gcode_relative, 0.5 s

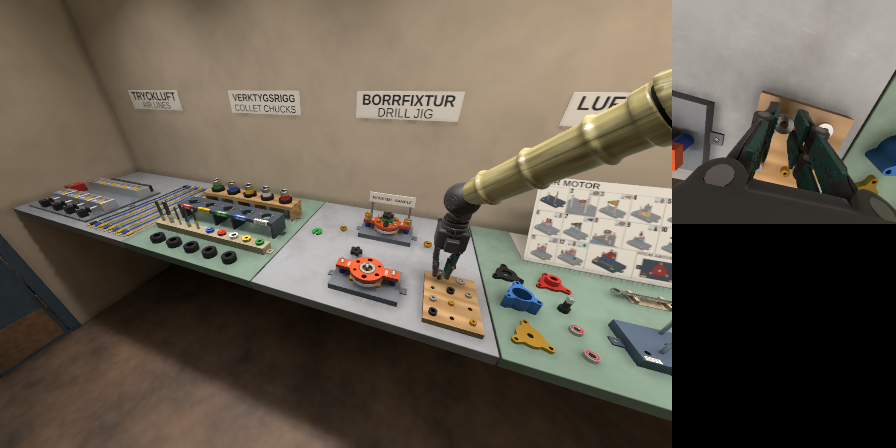R 662 -350 58, -1 0 -100, -38 -92 0, 21. Base. Head -2 31. Camera 141 -5 536, 86 -4 -51, -4 -100 0

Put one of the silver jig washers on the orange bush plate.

G91 G1 X13.8 Y97.0 Z35.1 A0.0 B0.0 C0.0 S18.1
